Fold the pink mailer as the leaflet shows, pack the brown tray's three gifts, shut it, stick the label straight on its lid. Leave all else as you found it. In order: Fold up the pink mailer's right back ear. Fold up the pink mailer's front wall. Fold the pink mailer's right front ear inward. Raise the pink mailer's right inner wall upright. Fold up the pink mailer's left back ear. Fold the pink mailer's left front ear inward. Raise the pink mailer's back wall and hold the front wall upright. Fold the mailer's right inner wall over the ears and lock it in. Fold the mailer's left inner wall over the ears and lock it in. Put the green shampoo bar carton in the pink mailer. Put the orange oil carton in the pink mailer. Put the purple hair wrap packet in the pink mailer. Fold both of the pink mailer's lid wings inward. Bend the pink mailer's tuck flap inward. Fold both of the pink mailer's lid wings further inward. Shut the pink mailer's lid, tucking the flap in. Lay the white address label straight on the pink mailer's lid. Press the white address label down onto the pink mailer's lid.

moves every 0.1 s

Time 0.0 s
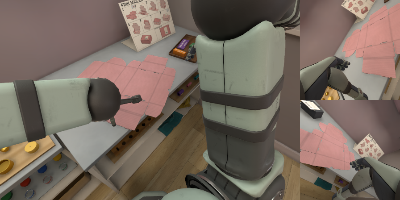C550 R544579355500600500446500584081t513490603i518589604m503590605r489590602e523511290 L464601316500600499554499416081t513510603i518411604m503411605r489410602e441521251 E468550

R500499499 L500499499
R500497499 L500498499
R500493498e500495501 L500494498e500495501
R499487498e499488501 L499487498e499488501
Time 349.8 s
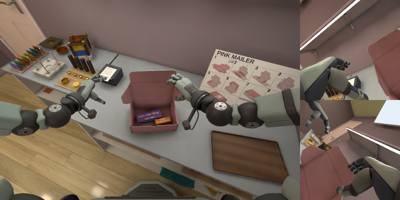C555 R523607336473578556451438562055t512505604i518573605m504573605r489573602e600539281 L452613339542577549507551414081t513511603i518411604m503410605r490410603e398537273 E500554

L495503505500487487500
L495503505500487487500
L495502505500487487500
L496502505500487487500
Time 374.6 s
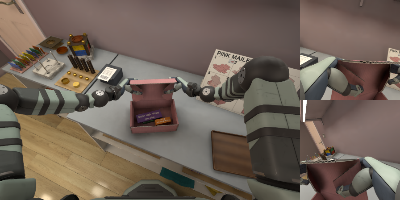C555 R520632362410543498498500600050t513505604i517568605m503568605r489568602e565560306 L488633359590542509510500401049t513493604i518431606m503432605r490431602e406571294 E500554

hold
hold
Rt499502500
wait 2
R503499498t499501500 L498499498t499500500
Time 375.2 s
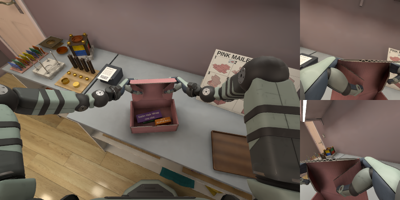C555 R520632362410543498498500600049t513506604i517568605m503568605r489568602e565560306 L488633359590542509510500401048t513492605i518431606m503432605r490431602e406571294 E500554

R506498497 L495498497
R509497497 L492497496
R510496497t499500500 L490497496
R512496497 L488496496
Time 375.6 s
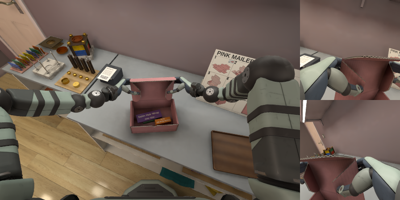C555 R523631361410543498498500600049t512506604i517568605m503568605r489568602e567559305 L484632357590542509510500401049t513493605i518431606m503432605r490431602e404570292 E500554

R513496497 L488496495t500497500i500501500r500501500
R516495496 L485495495t500492500i500504500m500502500r500505500
R519493496 L481493495t501492500r500506500
R524492496t501500500 L476492494t501492499i500504499r500499500
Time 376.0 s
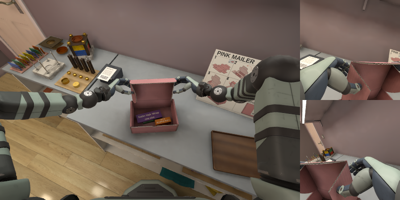C555 R531629360410543498498500600050t512506604i517568605m503568605r489568602e571558304 L477630355590542509510500401040t513487605i518435606m503434605r490436602e399568288 E500554

R527491497e520499494 L473491493t500502500i500498500m500498500
R525491497e523498492 L476492494t500504500
R520493497t500501500 L482493495
R513496498t500502500 L489495497
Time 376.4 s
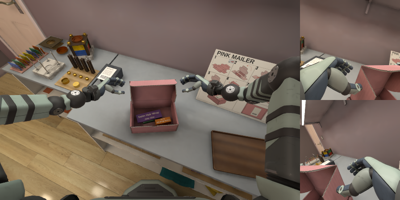C555 R540626360410543498498500600049t513506604i517568605m503568605r489568602e580556301 L467627354590542509510500401044t513489604i518433606m503432605r490432602e393566281 E500554

Rt500503500 L495498498
Rt500503500
Rt500503500
hold
Rt500502500
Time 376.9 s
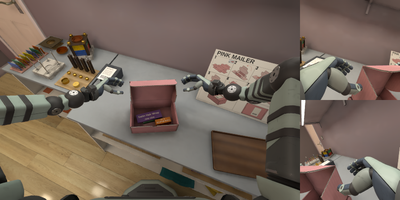C555 R541626360410543498498500600045t513510604i517568605m503568605r489568602e580556301 L467626353590542509510500401045t513489604i518432606m503432605r490432602e392565280 E500554

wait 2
R500498499
hold
L500499499
R500500498
R501499498t500498500i500502500m500502500r500502500 L499499499
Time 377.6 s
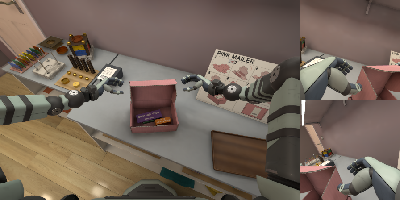C555 R541626359410543498498500600045t513510604i517568605m503568605r489568602e580556301 L467626353590542509510500401045t513489604i518432606m503432605r490432602e392565280 E500554

R505495499t500495500i500506500m500506500r500505500 L494498496
R509489500t500493500i500508500m500507500r500507500 L488496492
R510483498499499498500 L482495486502500501500
R508480497497497495500 L478496481504499502500
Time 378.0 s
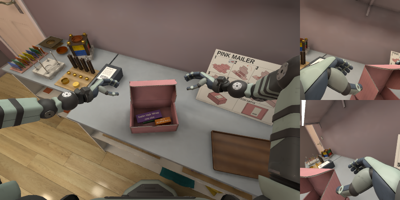C555 R544621359411545497497502600058t513504604i517575605m503575605r489575603e581553299 L461625349590543510510502401045t513489604i518432606m503432605r490432602e388565276 E500554

R499479496494496491500 L482499478508498504500
R491482496493495487500 L489503478511497507500
R486483495492494486500 L495506479514497508500
R484484495491493485500 L498508479516497508500
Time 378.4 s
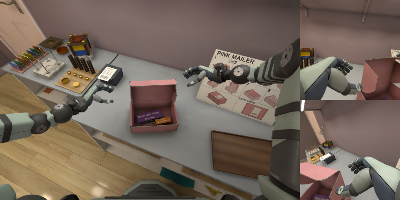C555 R541614358421559485491514599059t513503604i517576605m503575605r489575602e573540297 L457627341585549522514520403045t513489604i518432606m503432605r490432602e383567268 E500554

R484485494491493485500 L500509479516496509500
R484485494491494485500 L500509478516496509500
R485484494492494485500 L500509478516496509500
R484484495492494485500 L500509478516496509500
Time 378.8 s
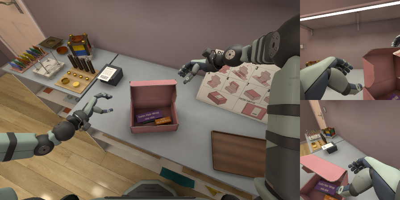C555 R535608355438573470487528595059t513503604i517576605m503575605r489575602e559531294 L456631333576552539515544412045t513489604i518432606m503432605r490432602e382574266 E500554

R482486495491494485500 L500509479516496509500
R479489497491493485500 L501509479516497509500e504527503
R472494501491493485500 L501509479516497509500e505530501
R466500506492494486500 L501509479516496509500e505532498
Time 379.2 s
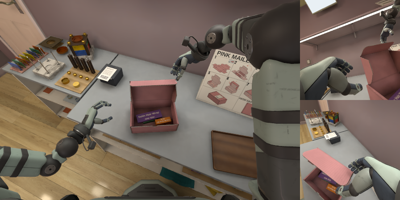C555 R525604355460580455487544589059t513503604i517576605m503575605r489575602e547529292 L456635325566551555512565425045t513489604i518432606m503432605r490432602e383586266 E500554

R463507508492494487500 L501509479517496508500e507534498
R465512509492495488500 L500510479516496508500e507533495
R475517507494497492500 L501510479515496509500e504532485
R486521504495498496500 L501508481514497508500e501530476
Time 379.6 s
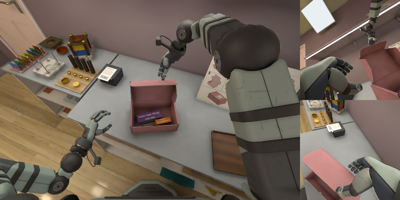C555 R513611358475579445489555583059t513503604i517576605m503575605r489575602e541539297 L455639317556545570507581442045t513489604i518432606m503432605r490432602e386600262 E500554

R495523500496499498500 L501506484511497506500e500523478
R501525498496500499500 L501505489507498504500e501514486
R502525497496500500500 Le501506494
R501523497497500501500 L501501498501500501500
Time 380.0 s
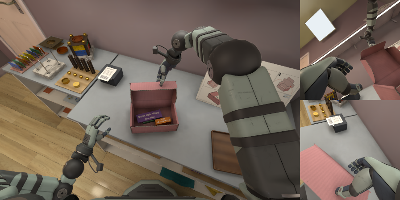C555 R512621358476576439489560579061t513502604i517576605m503575605r489575602e542548302 L455641314552541575504587450045t513489604i518432606m503432605r490432602e386606256 E500554

R501520496498500500500
R501517496499500500500
R501513496t499503500
R501508497501500500500t499504501
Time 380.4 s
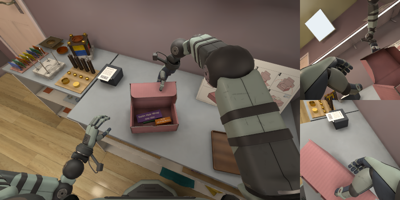C555 R512627357476575438489561578063t513500604i517576605m503575605r489575602e541551303 L455641314552541575504587450045t513489604i518432606m503432605r490432602e386606256 E500554

Rt499505501
Rt499506501
hold
Rt499507500
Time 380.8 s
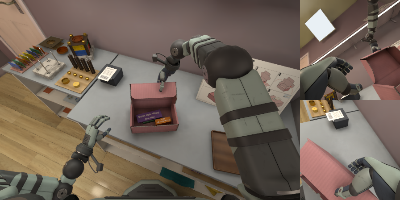C555 R512628357477575438489561578063t513500605i517576605m503575605r489575602e541551303 L455641314552541575504587450045t513489604i518432606m503432605r490432602e386606256 E500554

Rt499507500
Rt499507500
Rt499507500 L501499500
hold
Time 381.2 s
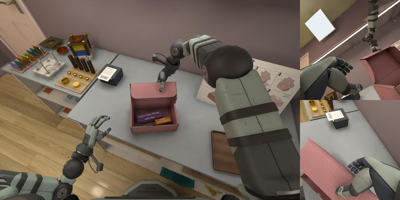C555 R512628357477575438489561578060t513503604i517576605m503575605r489575602e541551303 L455641314552541575504587450045t513489604i518432606m503432605r490432602e386606256 E500554

hold
hold
hold
hold
Re503497499
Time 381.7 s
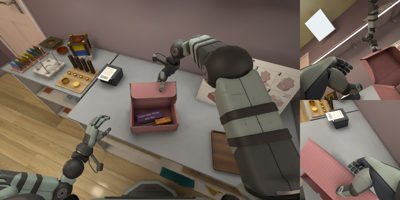C555 R512628357477575438490561579059t513504604i517576605m503575605r489576602e541551303 L455641314552541575504587450045t513489604i518432606m503432605r490432602e386606256 E500554

Re506493499
R502500499t500504501e508493499
Re507494498
Re508495499
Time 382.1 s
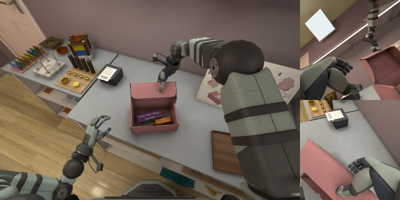C555 R512628357476575438489561578060t513503605i517576605m503575605r489575602e543548303 L455641314552541575504587450045t513489604i518432606m503432605r490432602e386606256 E500554

R501500498502500500500t499501500i500498500m500497500r500498500
R501501498504500500500t500499500i500495500m500495501r500496500
R501502497506500500500r500496500e498491495
R501501497508500500500t500499500i500495500m500495500r500496500 L501499499
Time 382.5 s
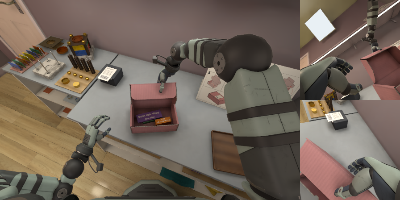C555 R512629356476578443489556582059t513499604i517571605m503571606r489572602e544544301 L455641314552541575504587450045t513489604i518432606m503432605r490432602e386606256 E500554

R501501497508500501500i500499500m500499500r500495500
R501502498508500501500t500510501i500497500m500499499r500495500
R501502497508500500500
R501502492510500500500
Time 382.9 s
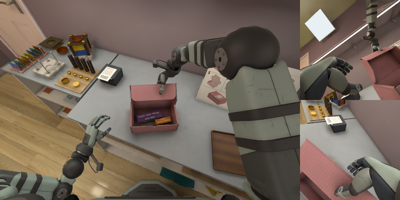C555 R512629356476584452489547588055t513501605i517569605m503569605r489567602e542540299 L455640314552541575504587450045t513489604i518432606m503432605r490432602e385606256 E500554

R501502488512500501500
R502503483516500501500e492479485
R502504480518500501500t500507500i500499500m500499500e495479485
R502506478519500501500t500509500i500497500m500497500r500498500e499482487
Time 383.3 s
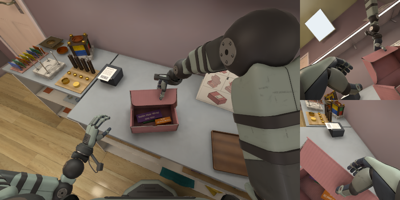C555 R512631350474592472488526596051t513505605i517568605m503569605r489567602e539531293 L455641314552541575504587450045t513489604i518432606m503432605r490432602e386606256 E500554

R502508479520500501500t500510500i500496500m500496500r500497500e503488491
R502510480520500501500t500511499i500494499m500495500r500496500e506494496
R502511481519500501500t500512499i500494499m500495500r500495500e505500501
R502512482519500501500t499502500i501503500m500501501r500498500e497505504
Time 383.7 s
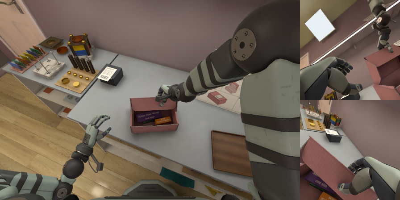C555 R513635343472596498488498599038t513512604i517562605m503564605r489563603e541528290 L455640314552541575504587450045t513489604i518432606m503432605r490432602e386606256 E500554

R502513482520500501500m500504500r500505499e486511506
R502514483520500501500t499499500i500506500m500505500r500506499
R502514484519500501500m500503500r500507499
R502515486519501501500i500501500m500501500r500502500
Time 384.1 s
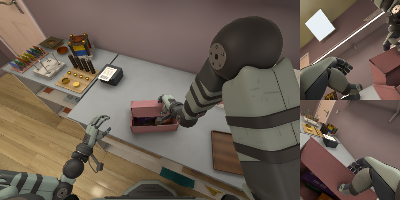C555 R514641337471592524488471595046t513509604i517568605m503568605r489569602e536534294 L455641315552541575504587450045t513489604i518432606m503432605r490432602e386606257 E500554

R502516487519501502500
R501517488520500502500t499502500
R502517490519500501500r500499500
R501515492516500501500t499503500
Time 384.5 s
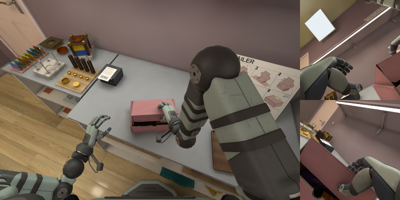C555 R514648333469582547489447584046t513510604i518568605m503568605r489569602e533550301 L455641314552541575504587450045t513489604i518432606m503432605r490432602e386606256 E500554

R501511495513500501500t499503500
R501506497
hold
Rt499503500
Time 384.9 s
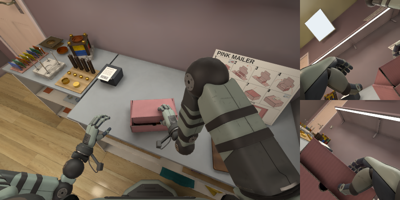C555 R514650332468578554489441580045t513511604i518568605m503568605r489568602e532558303 L455641314552541575504587450045t513489604i518432606m503432605r490432602e386606256 E500554

hold
R501499500499500500500t499499500i500503500m500502500r500503500
R501499499495500500500t499495500i500506500m500506500r500506500
R501499498490500500500t499493500i500506500r500506500
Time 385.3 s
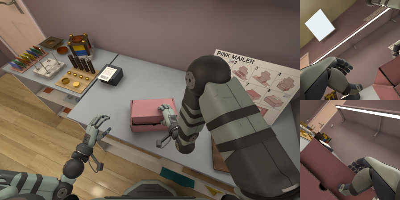C555 R514650332469581550489445583051t513508604i518572605m503572605r489572602e532557303 L455641314552541575504587450045t513489604i518432606m503432605r490432602e386606256 E500554

R501499497486500499500t499493500
R502499497483500499500t499495500i500502500
R502499496482500499500e512474494
R501499496481500499500t501500500e526476497
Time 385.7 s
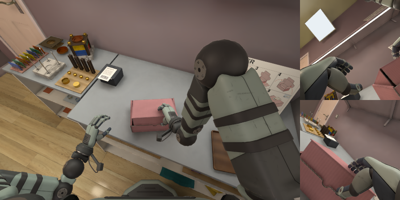C555 R514649330470591529488467594061t512502604i518574605m503577605r489576602e535546300 L455641314552541575504587450045t513489604i518432606m503432605r490432602e386606256 E500554

R501499497481500499500t501501500m500498500e533479498
R502499498481500499500t501502500e527482496
R501499498481500499500
R500500499482500499500m500496500r500499501
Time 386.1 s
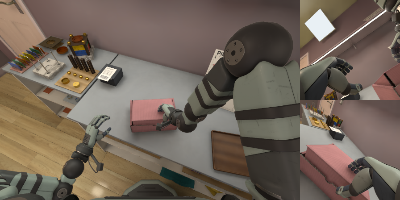C555 R514649329472596503488494599059t513504604i518574605m503576605r489576602e545538298 L455640314552541575504587450045t513489604i518432606m503432605r490432602e385606256 E500554

R500502499481500499500
R501503499482500499500r500498501
R501503499485500499500m500499500
R501503499488500500500m500501500
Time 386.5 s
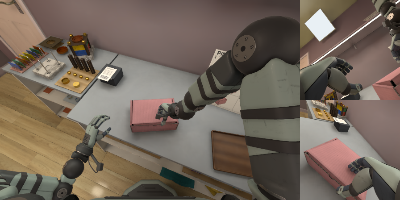C555 R514650328474594480488517598057t513504604i518574605m503573605r489576603e547535297 L455641314552541575504587450045t513489604i518432606m503432605r490432602e386606256 E500554

Rr500497500
R502501499498500500500
Rm500501500
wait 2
R501502498r500498499
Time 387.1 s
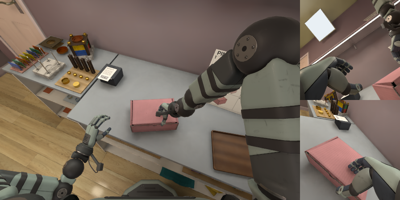C555 R514650328474594477488521597058t513504604i518574605m503575605r490575602e548536297 L455640314552541575504587450045t513489604i518432606m503432605r490432602e386606256 E500554

R501503498
R501503499r500499500
R501502499
R501502499
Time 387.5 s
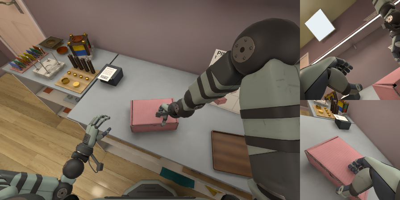C555 R514651328474594477488521597058t513504604i518574605m503575605r490573602e548536298 L455640314552541575504587450045t513489604i518432606m503432605r490432602e386606256 E500554

R500503499r499501500
Rr499501500
R501502499
R501502499r500502500
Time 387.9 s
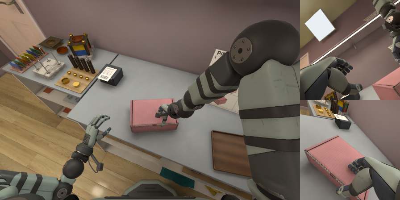C555 R514652328474594477488521597058t513504604i518574605m503575605r489573602e547537298 L455640314552541575504587450045t513489604i518432606m503432605r490432602e386606256 E500554

R501502499
hold
Rr499502501
hold
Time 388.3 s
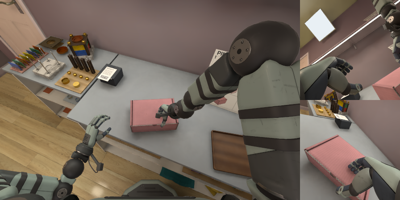C555 R514653328474594477488521597058t513504604i518574605m503575605r490574602e547538298 L455640314552541575504587450045t513489604i518432606m503432605r490432602e386606256 E500554

Rr499503501
R501499499t500503500i500497500m500498500r500498500
R501496500t500506500i500494500m500495500r500496500
R501492500
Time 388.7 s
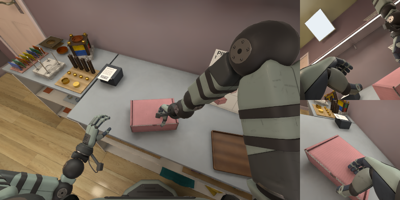C555 R514652328474594477488521597053t513506604i518572605m503573605r489573603e547537298 L455641314552541575504587450045t513489604i518432606m503432605r490432602e386606256 E500554

R501486499500499500500t500505500i500495500m500495500r500495500
R502483499501497500500t500505500i500495500m500495500r500495500
R505483501503494501500i500495500m500495500r500495500
R508486504505490501500t500504500i500495500m500495500r500495500
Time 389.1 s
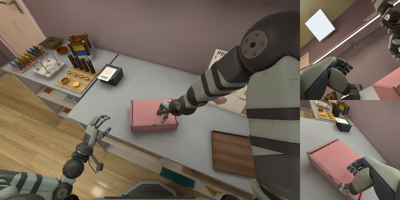C555 R515646329475594477484519597041t513512604i518565605m503567605r489567603e550532295 L455640314552541575504587450045t513489604i518432606m503432605r490432602e386606256 E500554

R510490505506486502500t500504500i500495500m500495500r500495500
R512492506506484502500t500504500i500495500m500495500r500494500
R513493506507483502500t500504500i500495500m500495500r500494499
R512493506508483502500t500504500i500495500m500495500r500494499
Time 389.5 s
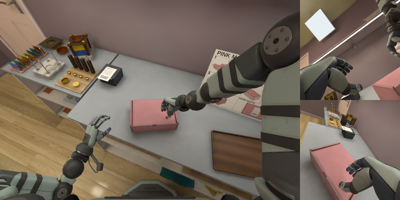C555 R519642331477595481462509592031t513517604i518560605m503561605r489560602e558532295 L455640314552541575504587450045t513489604i518432606m503432605r490432602e385606256 E500554

R512493505507483502500t500504500i500495500m500495500r500494500
R512493505507483501500t500504500i500495500m500495500
R512493506507483502500t500504500i500495500m500495500r500495500
R512493506507483502500t500504500i500495500m500495500r500494500
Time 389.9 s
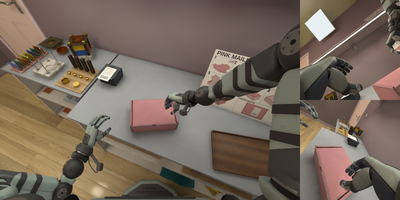C555 R524639334479597485440499580021t513521604i518554605m503555605r489554602e566534295 L455640314552541575504587450045t513489604i518432606m503432605r490432602e386606256 E500554

R512493506507483502500t500504500i500495500m500495500r500494500
R512493505507482502500t500505500i500495500m500495500r500495500
R512493505507483502500t500505500i500495500m500495500r500494500
R511493505508483502500t499505500i500495500m500495500r500494500
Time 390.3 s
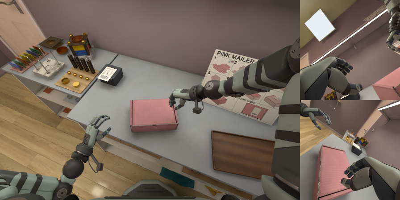C555 R529636337479597490421489561010t513526605i518548605m503549605r489547602e572536295 L455640314552541575504587450045t513489604i518432606m503432605r490432602e385606256 E500554

R512493506507483502500t499505500i500495500m500495500r500495500
R511493506507483502500t500505500i500495500m500495500
R511493505507484501500t500505500m500496500
R510494504506486501500t500505500
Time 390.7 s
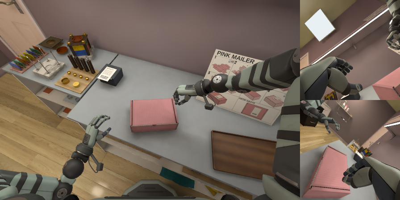C555 R533634340479598495409482538000t513532605i518543606m503543606r489542602e576539296 L455640314552541575504587450045t513489604i518432606m503432605r490432602e385606256 E500554

R507495503504490501500t500505500
R505497502503494501500t501506498i499496499m500498499
Rt502513495i499492497m500496498
Rt501509497i499494498m500497499
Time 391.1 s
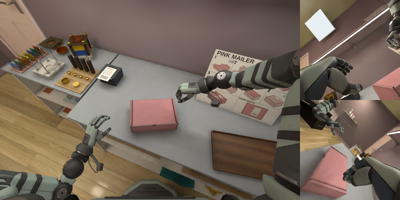C555 R535633342478598497406480527000t512535604i518542605m503541605r489542602e578541296 L455640314552541575504587450045t513489604i518432606m503432605r490432602e385606256 E500554

R500499499500500500500t501504499i500498499m500499500
Rt501503499
Rt501502499i500499500m500500499
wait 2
Rt501504498i500498499
Ri500498499
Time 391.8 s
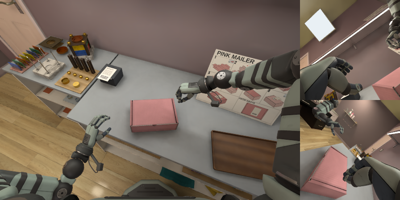C555 R535632342478598497406480527000t512534604i518542605m503541604r489542602e578541296 L455640314552541575504587450045t513489604i518432606m503432605r490432602e385606256 E500554

hold
B501501500
B501501499
B501502499
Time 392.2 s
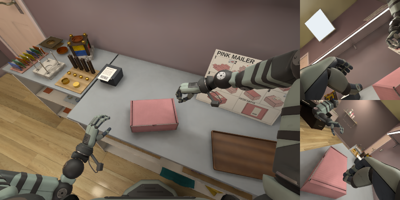C555 R535632342478598497406480527000t512533604i518540605m503541604r489542602e578541296 L455640314552541575504587450045t513489604i518432606m503432605r490432602e385606256 E500554

hold
Rt501504499 B501502499
Ri500501500 B502503498
B502503498
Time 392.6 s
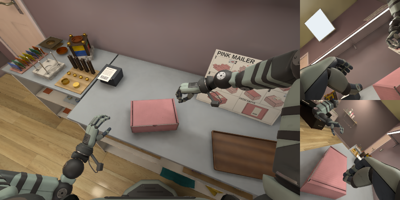C555 R535632342478598497406480527000t512533604i518540605m503541604r489542602e578541297 L455640314552541575503587450045t513489604i518432606m503432605r490432602e385606256 E500554

B502503498
B502503499
Rt500504499 L501499499 B502504498
B502504498
